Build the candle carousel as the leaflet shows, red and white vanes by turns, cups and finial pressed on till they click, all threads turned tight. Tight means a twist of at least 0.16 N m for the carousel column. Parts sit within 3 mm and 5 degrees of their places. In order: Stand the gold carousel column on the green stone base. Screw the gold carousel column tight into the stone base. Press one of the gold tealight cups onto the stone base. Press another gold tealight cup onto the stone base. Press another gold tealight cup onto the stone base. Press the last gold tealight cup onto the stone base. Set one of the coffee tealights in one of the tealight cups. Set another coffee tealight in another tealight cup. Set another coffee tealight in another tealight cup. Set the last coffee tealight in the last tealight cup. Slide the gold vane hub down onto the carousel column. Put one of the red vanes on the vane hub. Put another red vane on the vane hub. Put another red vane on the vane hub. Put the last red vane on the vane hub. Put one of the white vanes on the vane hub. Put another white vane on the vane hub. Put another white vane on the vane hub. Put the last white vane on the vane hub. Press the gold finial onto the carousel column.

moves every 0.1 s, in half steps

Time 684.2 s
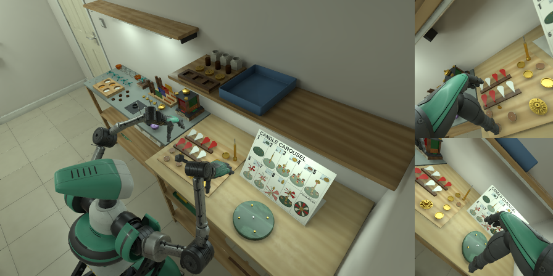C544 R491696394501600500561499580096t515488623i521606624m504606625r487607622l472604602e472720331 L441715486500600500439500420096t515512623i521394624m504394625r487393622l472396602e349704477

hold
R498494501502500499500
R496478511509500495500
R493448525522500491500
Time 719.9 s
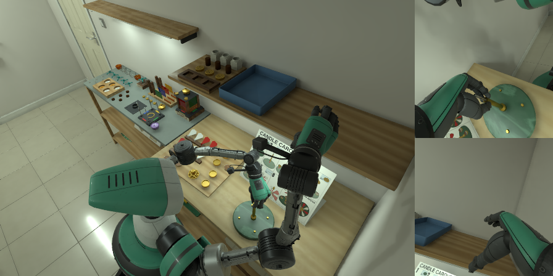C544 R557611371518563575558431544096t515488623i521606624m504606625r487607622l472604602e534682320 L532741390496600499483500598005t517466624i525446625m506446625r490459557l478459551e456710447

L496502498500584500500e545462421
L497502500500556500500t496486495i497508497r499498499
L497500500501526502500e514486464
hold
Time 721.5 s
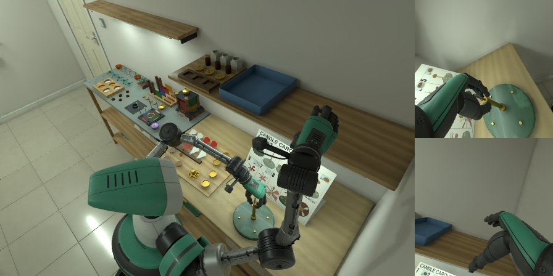C544 R556611371518563575558431544096t515488623i521606624m504606625r487607622l472604602e534682319 L532741390498600497409499541011t516468624i524441626m506442625r490457556l478458551e443685453

L499498498500406500500m500501500
L499498498500404500500
L499496498500400500500i500501500
L499498498500396500500e527476425
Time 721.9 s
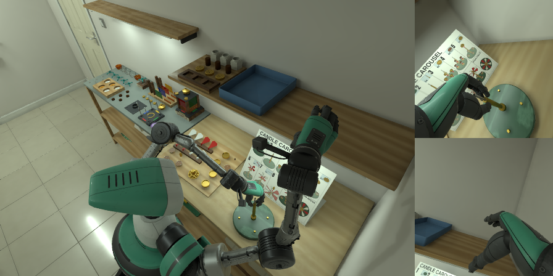C544 R556611371518563575558431544096t515488623i521606624m504606625r487607622l472604602e534682320 L532741391500600496404499471011t516467624i524441626m506442625r490457556l478458551e442667437

L500500500500392500500e553524448
L500500500500392500500e568556462
L500500500500398500500e569572466
L499500498501412502500e563576466
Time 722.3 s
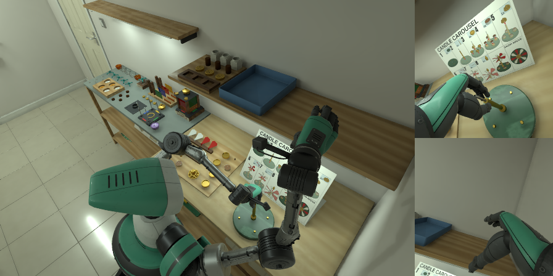C544 R557611371518564575558431544096t515488623i521606624m504606625r487607622l472604602e534682320 L532741391504600498450500413011t516468624i524442626m506443625r490457556l478458551e454675428

L497502497501434502500e547566472
L496500498500466503500t501498499
L497502500
Lt500499500
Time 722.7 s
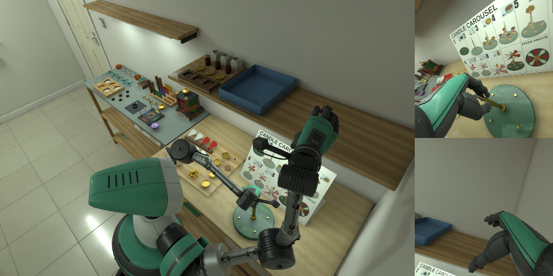C544 R557611371518563575558431544096t515488623i521606624m504606625r487607622l472604602e534682319 L532741390503600499470500405010t516467624i524442626m506443625r490457556l478458551e460684424

hold
Lt499501500i500505500m500504500r500503510l501503509
L500500500500502500500i500506500m500505500e503506503
L500500500500504500500t499501500i500506500e502514511
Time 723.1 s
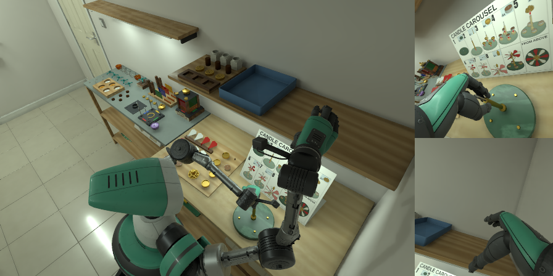C544 R557611371518563575558431544096t515488623i521606624m504606625r487607622l472604602e534682320 L532741391503600499469500405009t516468624i524445626m507445626r490460564l479461559e460684424

L499500498500506500500t499495499i499503499m500501499e502514511
L499500498500510500500t500488497i498505497m499504497r500499498l500499498e499510514
L499500498500516500500t501482495i497507496m499506496r500500497l501500497e496504517
L500498500500530500500t501485496l501499497
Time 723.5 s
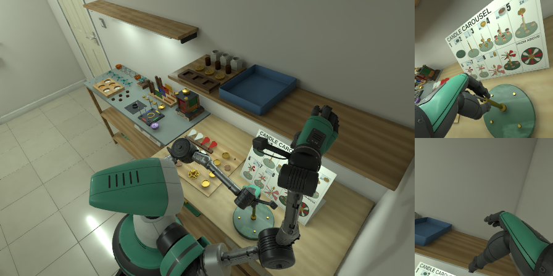C544 R557611371518563575558431544096t515488623i521606624m504606625r487607622l472604602e534682320 L532741390503600499460500408006t516466624i523445625m506445625r490460563l479461557e460686427

L498498501500550500500t500490497i499506498m500504498r500500497l501499497e485512550
L498500501500572500500i499507497
L500500500500590500500r500500497l500500498
L500500500500602500500t499489496i498508497m500505498r500499497l500500498
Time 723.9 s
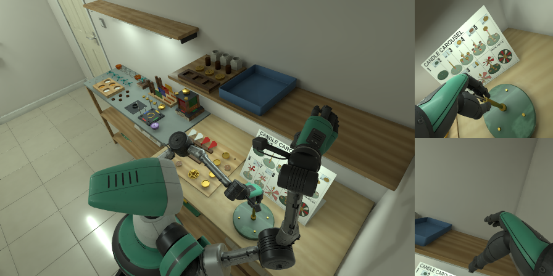C544 R556611371518563575558431544096t515488623i521606624m504606625r487607622l472604602e534682319 L532741390501600498417500444006t516466624i524445625m506446625r490460560l479460555e455689440

L500500500499606498500t499487496i498509497l500500498
L500500500497606500500t500485495m500506497r500499497l500499498e457536570
L500500500498606501500l500499498
L499502498500604500500t499486495r500499498
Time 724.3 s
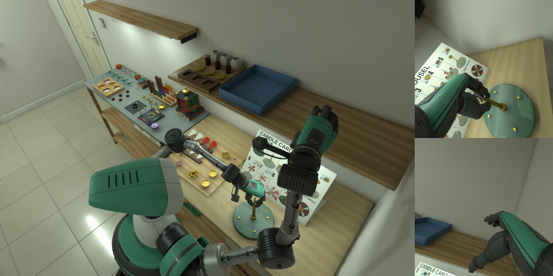C544 R556611371518563575558431544096t515488623i521606624m504606625r487607622l472604602e534682320 L532741390499600497402499519005t517465624i524445626m506445625r490459557l478459552e447697455

L499502498500602500500l500499499
L500502500498602501500
L499502498498604501500e528546478
L499502498498606501500
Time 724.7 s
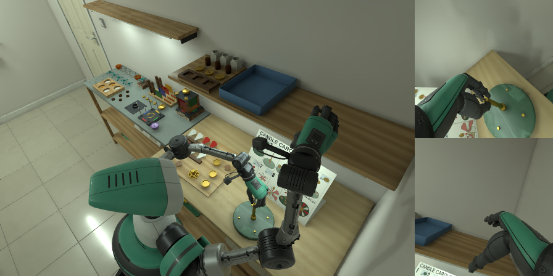C544 R556611371518564575558431544096t515488623i521606624m504606625r487607622l472604602e534682320 L532741390497600498442499581005t517465624i524444626m506445625r490458556l478458551e449708455

L499504498498608501500e551520437
L497504497498604501500e555490423
L497504497500588500500e548466421
L496502498501566502500e533466428
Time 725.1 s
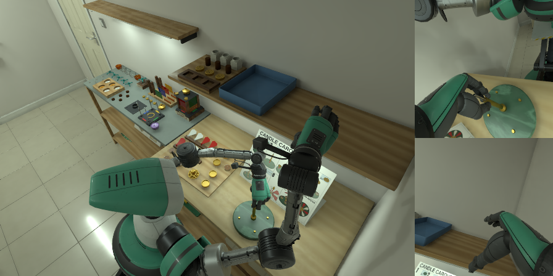C544 R557611371518564575558431544096t515488623i521606624m504606625r487607622l472604602e534682320 L532741390496600499506501600005t516465624i524445626m506446624r490458556l478458551e460708440

L497502500503536500500
hold
hold
hold
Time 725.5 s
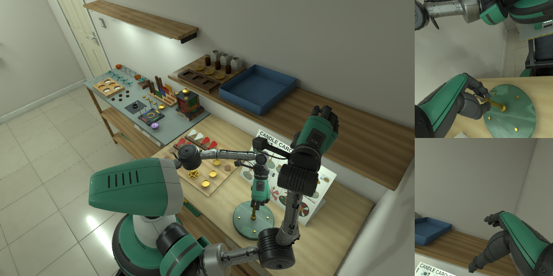C544 R556611371518564575558431544096t515488623i521606624m504606625r487607622l472604602e534682320 L532741390497600500517501599005t516466624i524445626m506446624r490458556l478458551e462705434

L500500500500500500500
hold
hold
hold
L497500500503488500500t499489496i498506497m500504498r500499500
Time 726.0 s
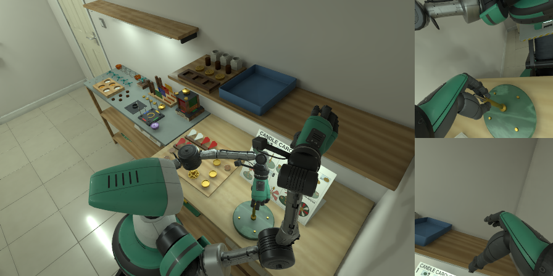C544 R556611371518563575558431544096t515488623i521606624m504606625r487607622l472604602e534682320 L532741390497600499517501599005t516465624i524445626m506446624r490458556l478458551e462705434

L497502500503474500500t499496499i499502499m500501499
L498502501501454502500t500501500i500499500m500499500r500501500
L498502501500434500500i500498500m500499500r500501500e460490567
L500500503500414500500t501502500i500498500m500498500
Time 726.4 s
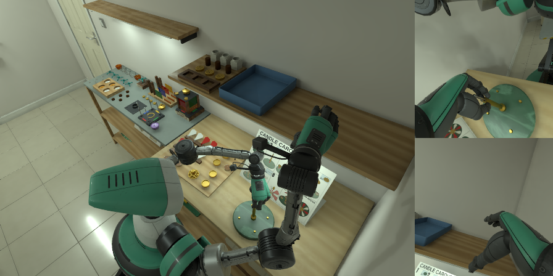C544 R556611371518563575558431544096t515488623i521606624m504606625r487607622l472604602e534682320 L532742390496600500485499599009t515467624i524444625m506444625r490458556l478458551e457705445

L500498503500400500500t501502500i500498500m500498500e439458567
L498498501499398498500i500498500
Re500502500 L497496500499400498500t501500500e451414520
L499496498499404498500t500498500
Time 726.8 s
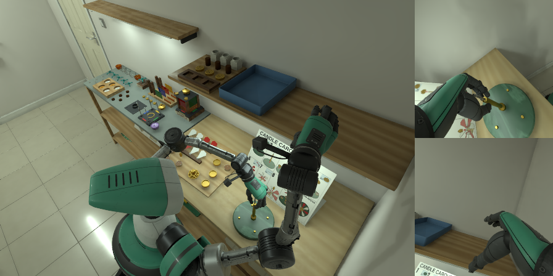C544 R556611371518563575558431544096t515488623i521606624m504606625r487607622l472604602e534682320 L532742390497600498423499563013t516469624i524441625m506442625r490458556l478458551e445692454

L499496498499406498500
L499498498499404498500t500498500e484396437
L499498498500402500500
L500498500500400500500
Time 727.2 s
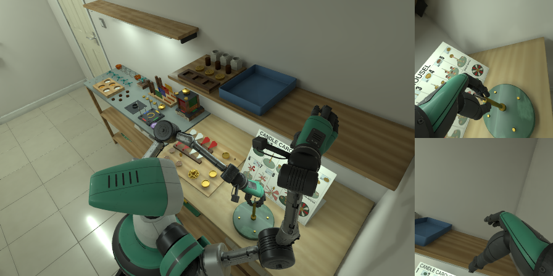C544 R556611371518564575558431544096t515488623i521606624m504606625r487607622l472604602e534682320 L532742390499600496400499499011t516467624i524441625m507441625r490458556l478458551e442671443

L500498500500396500500e532478427
L502498499500392500500e554526450
L502500499500390500500e569560460
L500500500500396500500e570576462
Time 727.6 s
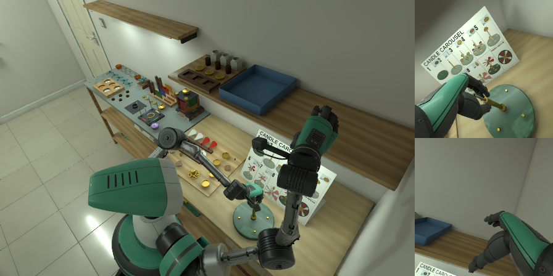C544 R556611371518563575558431544096t515488623i521606624m504606625r487607622l472604602e534682320 L532741391503600497430500429011t516467624i524441625m506442625r490458556l478458551e451674431

L499500498501412502500e562580464
L499500498500436503500e546566470
L497502500500466503500
L497502500t500498499
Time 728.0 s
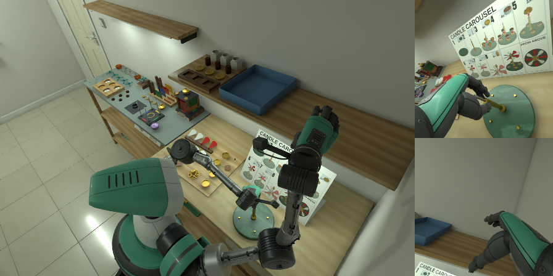C544 R557611371518563575558431544096t515488623i521606624m504606625r487607622l472604602e534682320 L532741391504600499470500405012t516468624i524441625m506442625r490458556l478458551e460686425

hold
Lt500498499
Lt499501500i500505500m500504500r500502510l501503508
L500500500500502500500
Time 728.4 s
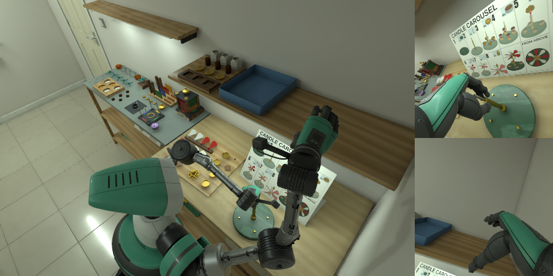C544 R556611371518563575558431544096t515488623i521606624m504606625r487607622l472604602e534682320 L532741390503600499470500405010t516467624i524442626m506442625r490459558l478459553e461686425

L500500500500506500500t499502501i500505500m500504501
L497498500500508500500t499500500m499500500
L499498498498510501500t500494499i499503499m500502499r500499499l500499500
L499500498500516500500t500492498i499503498m500503498r500500497l501500497
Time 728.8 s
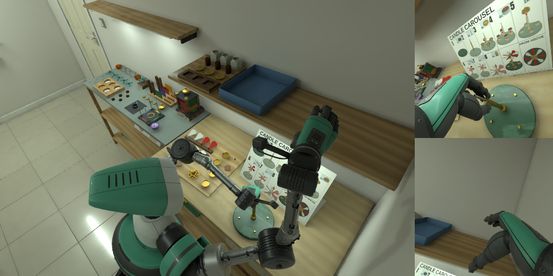C544 R556611371518564575558431544096t515488623i521606624m504606625r487607622l472604602e534682320 L532741391503600499465500406008t515468624i524445626m506445625r490460566l479461559e460686426

L499500498500528500500t501492498i498504498e495514531
L500498500500550500500t501492498i498505498m500503498r500500497l501500497
L500500500500572500500t501491497i498507497m499504497r500500497l501500497
L500500500500590500500t500491497m499504498r500500497
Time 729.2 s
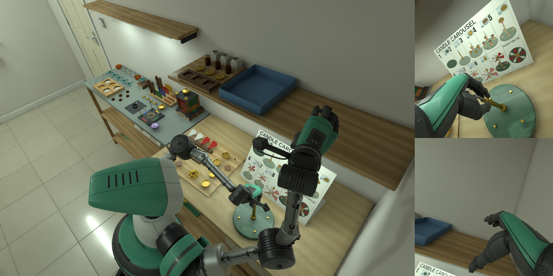C544 R557611371518563575558431544096t515488623i521606624m504606625r487607622l472604602e534682319 L532742390502600498435500424006t516466624i523445625m506445624r490460562l479461555e457688436

L500498500498600501500r500500497l500500498
L498498501498606501500t499490497r500500497l500499498e455528579
L498500501499606498500t499488496i498508497m500505498
L498500501499606498500t499487496i498509497r500499498
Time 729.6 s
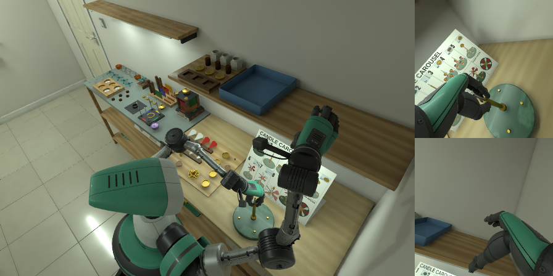C544 R557611371518563575558431544096t515488623i521606624m504606625r487607622l472604602e534682320 L532742390500600497400499490005t516465623i524445625m505446624r491460559l479460553e448694452

L500500500498604501500l500499499
L500500500498602501500m500506497
L500500500498602501500r499499499
L500500500500604500500e528544478
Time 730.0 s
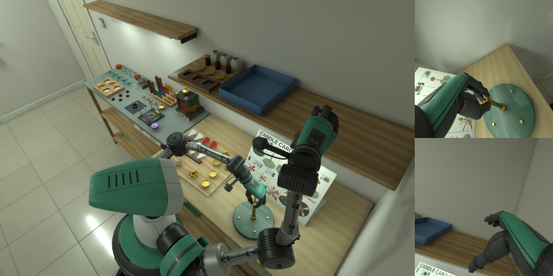C544 R556611371518564575558431544096t515488623i521606624m504606625r487607622l472604602e534682320 L532741390497600498421499561005t516465624i524444626m505446625r490459557l479459552e448706456

L500500500500606500500t498488496r499499499l500499499
L500502500498608501500e551516437
L499502498498604501500e552486423
L499502498500588500500r500498499e546466419
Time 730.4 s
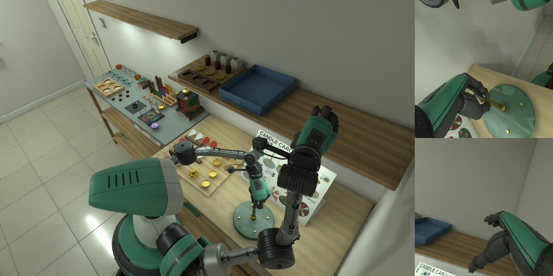C544 R556611371518564575558431544096t515488623i521606624m504606625r487607622l472604602e534682320 L532741390496600499486500599005t516465624i523445626m505446624r490458557l478458551e458709444

L499500498500566500500e534466427
L497500500500536500500
Lt498488496m500505498
Lt497492497i499506497m500503498
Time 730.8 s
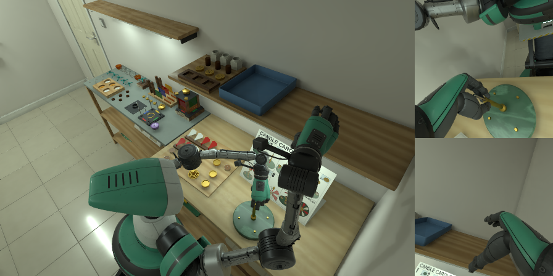C544 R557611371518563575558431544096t515488623i521606624m504606625r487607622l472604602e534682320 L532741390496600500517501599005t516465624i523445625m505446624r490457556l478458551e462705435

Lt497490496i499507497m500504498
L500500500503496500500t499493498i499505499m500503499
L500500500503486500500t501498500i499501500m500501500
L500500500500470500500t501500500i499499500m500499500
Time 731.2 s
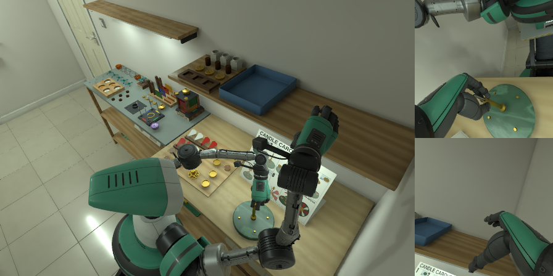C544 R556611371518563575558431544096t515488623i521606624m504606625r487607622l472604602e534682320 L532741390496600501512500599006t514466624i524445626m505445625r490457556l478458551e462705436

L500500503500450500500t501501500i500498500e468492557
L500500503500432500500t501501500i500497500m500498500
L500498503500412500500t501501500e440470574
L498498501499400498500
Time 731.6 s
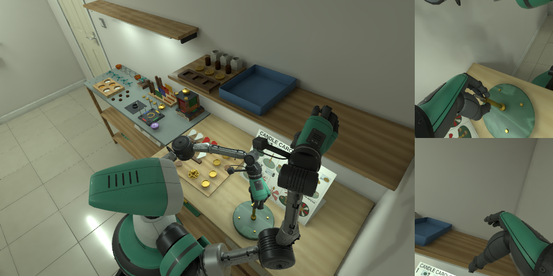C544 R557611371518563575558431544096t515488623i521606624m504606625r487607622l472604602e534682320 L532742390496600500465499594010t515468624i524442626m505443625r490457556l478458551e453701449

L497498500499398498500t500499500e442428540
L499498498499400498500
L499496498499404498500
L499498498499406498500e474388449
